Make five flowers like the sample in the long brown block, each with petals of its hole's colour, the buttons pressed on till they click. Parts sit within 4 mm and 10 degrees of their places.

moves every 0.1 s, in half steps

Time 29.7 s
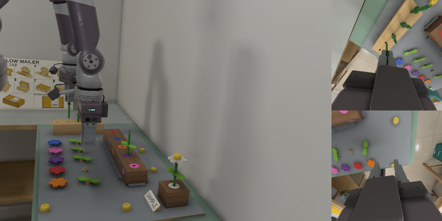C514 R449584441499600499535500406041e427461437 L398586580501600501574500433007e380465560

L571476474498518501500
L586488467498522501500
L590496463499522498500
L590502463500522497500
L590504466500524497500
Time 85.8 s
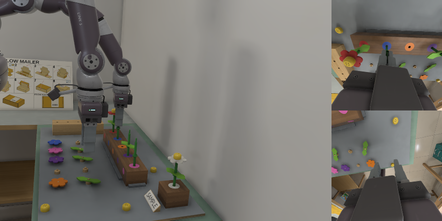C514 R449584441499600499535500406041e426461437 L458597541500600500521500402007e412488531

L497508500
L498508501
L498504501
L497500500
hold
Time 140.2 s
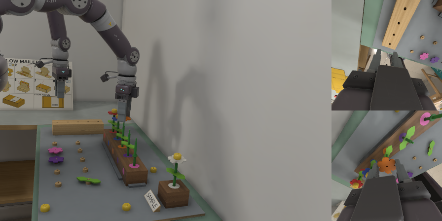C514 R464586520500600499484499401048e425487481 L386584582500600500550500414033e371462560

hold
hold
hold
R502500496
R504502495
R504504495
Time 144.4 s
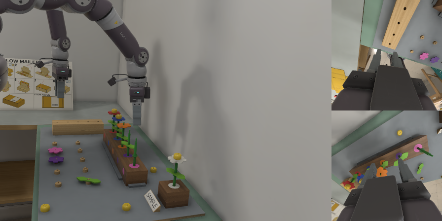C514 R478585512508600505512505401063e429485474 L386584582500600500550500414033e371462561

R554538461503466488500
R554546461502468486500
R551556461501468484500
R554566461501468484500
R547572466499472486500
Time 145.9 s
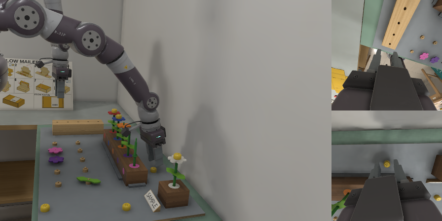C514 R497617499521597511550499414039e440513466 L386584582500600500550500414033e371462561

R497530500
R497530500
R499524498
R498512497
hold
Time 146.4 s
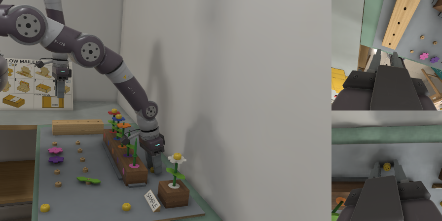C514 R497623499521597511550499414039e439521466 L386584582500600500550500414033e371462561

hold
hold
hold
R499498498500500500461
hold
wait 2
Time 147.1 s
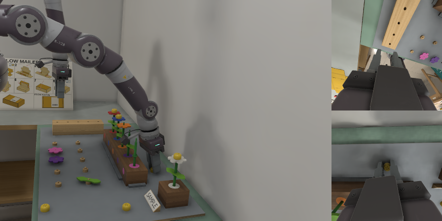C514 R497623499521597511550499414022e439521466 L386584582500600500550500414033e371462561

R499488498
R499470498
R494446499500498500500
R490418503
R477404513501496502500
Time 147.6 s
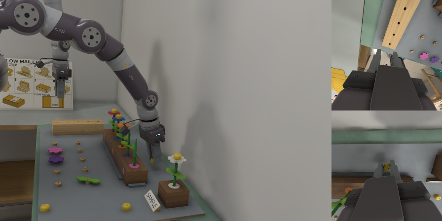C514 R496612500522597512551499414022e439509467 L386584582500600500550500414033e371462561

R461404522500490503500
R447412533498488501500
R436422541498486501500
R430434546500482503500
R423444551500480503500
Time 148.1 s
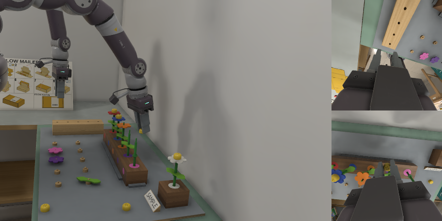C514 R482589510520597514561499421022e430485471 L386584582500600500550500414033e371462561

R425458550500482503500
R433474544501484502500
R447488533501488502500
R467502520500492500500
R484506509500496500500
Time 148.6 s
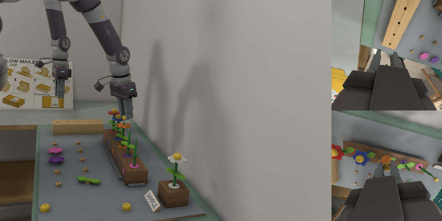C514 R466583521517597516571499429022e421478476 L386584582500600500550500414033e371462561

hold
hold
hold
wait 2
R498498497
R496502498
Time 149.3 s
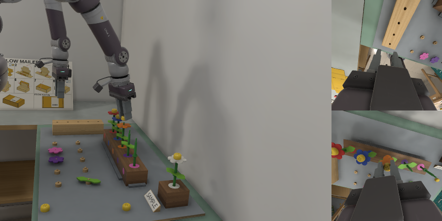C514 R466584521517597517571499430022e421479477 L386584582500600500550500414033e371462561

R496506498
R499508498
R500508497
R499508496
R498510497
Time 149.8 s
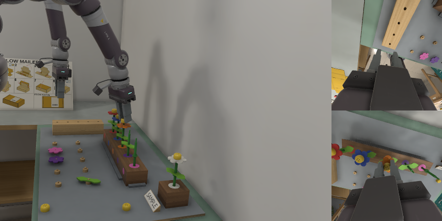C514 R465587521517597517571499430022e422480477 L386584582500600500550500414033e371462561

R498510497
R499506498
R500502497
hold
R498498497
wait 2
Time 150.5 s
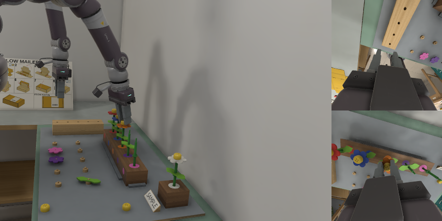C514 R465588521517597517571499430022e422482478 L386584582500600500550500414033e371462561

R498506497
R498512497
R496514495
R497518492
R497522492
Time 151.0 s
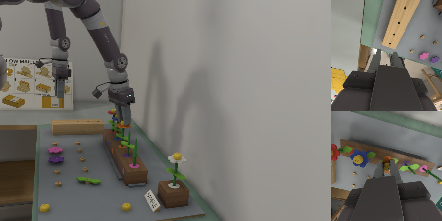C514 R465589521518597517571499430022e422482478 L386584582500600500550500414033e371462561

hold
hold
hold
R497514492
R498506494
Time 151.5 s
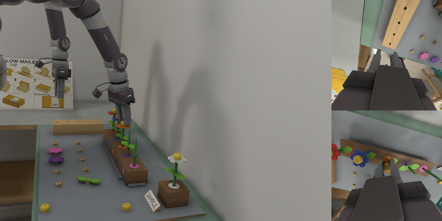C514 R465589521518597517571499430022e422482478 L386584582500600500550500414033e371462561

R499502496
R499500498
R498498497
hold
hold
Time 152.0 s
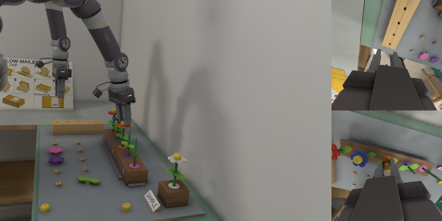C514 R465589521517597517571499430022e422482478 L386584582500600500550500414033e371462560

hold
R498506497
R496514495
R495520494
R495526494
R495530494
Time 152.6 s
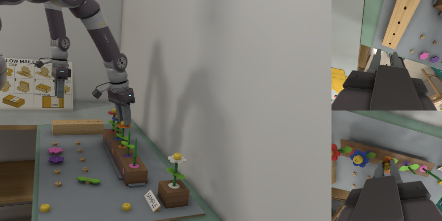C514 R465589521518597518571499430022e422482478 L385584582500600500550500414033e371462561

R496530491
R496530491
hold
hold
R497518492
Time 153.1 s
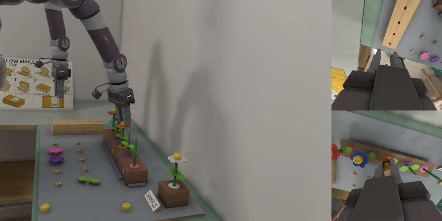C514 R465589521518597518571499430022e422483478 L385584582500600500550500414033e371462561

R498506494
R499500496
R500496497
hold
hold
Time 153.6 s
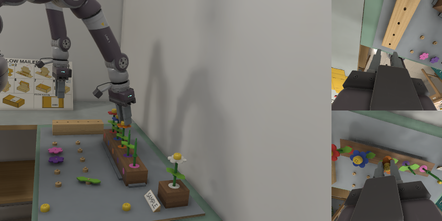C514 R466589521517597517571500430022e422482478 L386584582500600500550500414033e371462560

hold
hold
hold
R498498497500500500515
hold
hold
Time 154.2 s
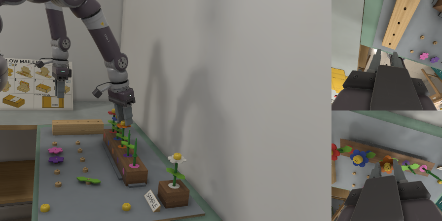C514 R465589521517597517571500430037e422482478 L386584582500600500550500414033e371462560

hold
R500496497
R499482498
R494470495500502500500
R473474488501514504500
R451486479500526510500
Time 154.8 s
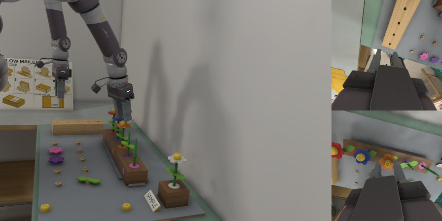C514 R463584520517597516568501426037e420477477 L386584582500600500550500414033e371462560

R441502475501532512500
R437514473500534513500
R437520473500536513500
R435524474499536511500
R435526474499534511500
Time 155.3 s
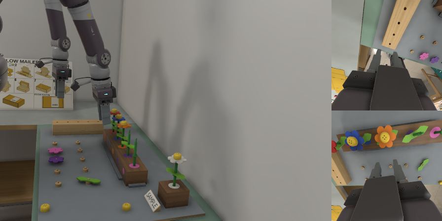C514 R446588514511599512540506408037e414474477 L386584582500600500550500414033e371462561

R435528471499536511500
R434530473497536510500
R434532473497536510500
R434534473497536510500
R437536473496536508500
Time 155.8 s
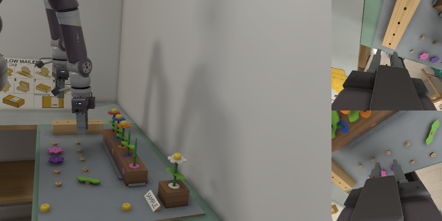C514 R428597507505600506506506400037e409476480 L386584582500600500550500414033e371462561

R437540473495536506500
R437542473495536506500
R439544473495534506500
R447546477496530505500
R462540484498520504500
